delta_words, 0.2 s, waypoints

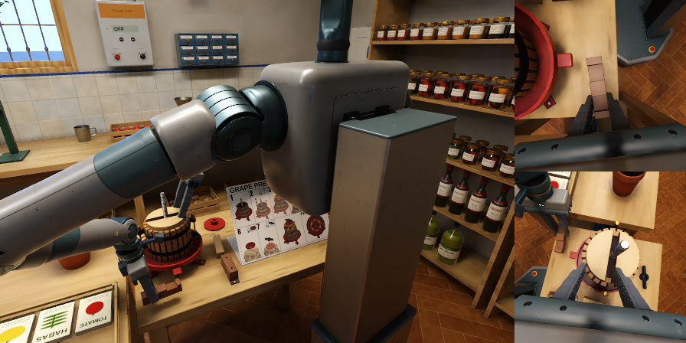R -281 533 880, -34 92 -17, -45 0 89, 64. L -332 708 665, 15 98 9, 49 0 -87, 29. Base. Camera 1528, 0 40 91, 100 1 0

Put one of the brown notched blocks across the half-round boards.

R right 33 up 7 away 58 tipright 1 L left 6 up 60 away 6 tipaway 1 ccw 11 tipright 1 close 10 B500500500
